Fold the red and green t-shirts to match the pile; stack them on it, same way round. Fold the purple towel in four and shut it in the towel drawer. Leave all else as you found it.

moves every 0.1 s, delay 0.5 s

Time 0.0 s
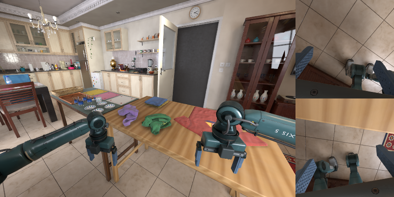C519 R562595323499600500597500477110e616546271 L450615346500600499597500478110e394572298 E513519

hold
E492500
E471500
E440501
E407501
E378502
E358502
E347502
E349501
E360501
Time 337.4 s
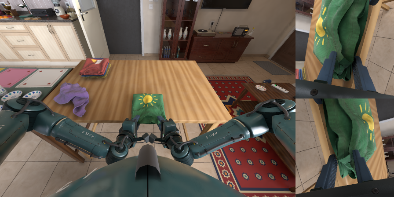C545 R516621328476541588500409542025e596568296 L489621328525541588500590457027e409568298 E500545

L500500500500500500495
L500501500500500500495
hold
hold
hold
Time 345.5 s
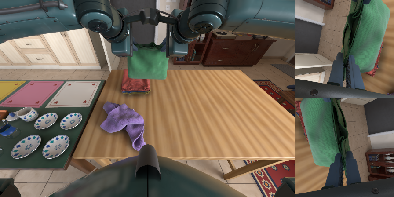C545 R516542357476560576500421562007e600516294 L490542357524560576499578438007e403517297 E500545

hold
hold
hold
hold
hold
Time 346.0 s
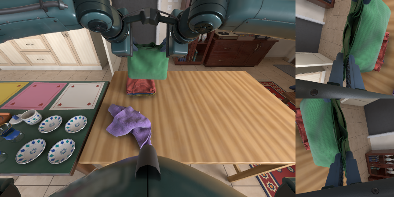C545 R516542357476560576500421562007e601516294 L490542357524560576499578438007e404517296 E500545

hold
hold
hold
hold
hold
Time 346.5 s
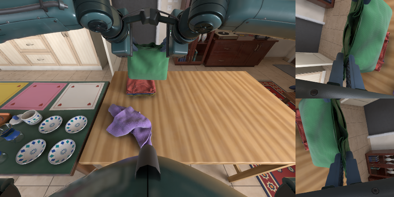C545 R516542357476560576500421562007e601516294 L490542357524560576499578438007e404517296 E500545

R497501510501500500500 L497501510502500500500
R494501521503499500500 L494502520503499500500
R492503526504499500500 L492503525504499500500
R492502525504499500500 L493502525504499500500
R493501524504499501500 L493501524504499500500
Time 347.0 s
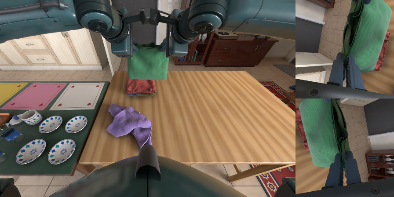C545 R516542357476560576500421562007e601516294 L490542357524560576499578438007e404517296 E500545

R493502525504499501500 L493501524504499500500
R493502525504500500500 L492503524504499500500
R493502524504499500500 L493502524504499500500
R493501525504499500500e488503507 L493501524504499499500
R493501525504499500500e488501506 L493502524504499500500
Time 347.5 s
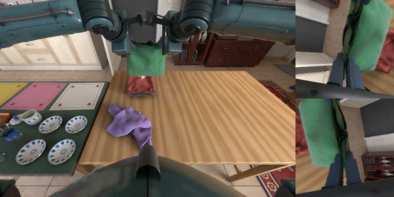C545 R513543366475556579499419558007e597519297 L487543366523556579500582442007e404520297 E500545

R493503523504499501500 L493503523504499500500
R494505522504500501500 L494505521504499500500e503504503
R495506521504500500500 L495506520504500500500e503504503
R495505521505499500500 L495505520504500500500
R495505521505499500500 L494506521504499500500
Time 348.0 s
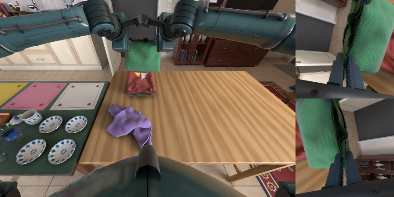C545 R510544380474551582498415552007e591522301 L483544379522551583501585448007e405523299 E500545

R495505521504499501500 L495506521504499500500
R494505521504499501500 L495505521504499500500
R495505522504500500500 L494505521504499500500
R495505521504500500500 L494506521504499500500
R495506521504499500500 L495507520504499500500
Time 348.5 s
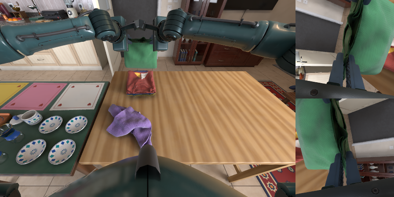C545 R506547393472544586498411545007e584526305 L480547392521544587502589455007e407527301 E500545

R496509518504499500500 L496510517504500500500
R496514516504500501500 L497513515504500500500
R497515514504500501500 L497515513504499501500
R497515514503499500500 L498515513504499501500
R498515514503499500500 L498515513503500500500
